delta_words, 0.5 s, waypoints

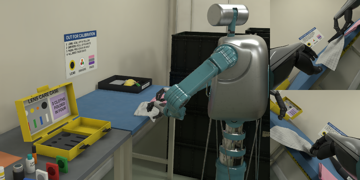R 163 602 1965, -64 77 1, -77 -64 2, 0, tips 13 50 120, 23 49 123, 3 57 125. L 106 615 1755, -47 71 52, 48 70 -53, 34, tips 15 -22 124, 21 -72 125, 4 -72 125. Base. Camera 1462, 0 26 97, 100 -1 0

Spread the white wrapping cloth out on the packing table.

R left 1 up 10 cw 1 tipright 1t505516492i497488494m501491496 L close 1t500500500i500500499m500499500 B500500500
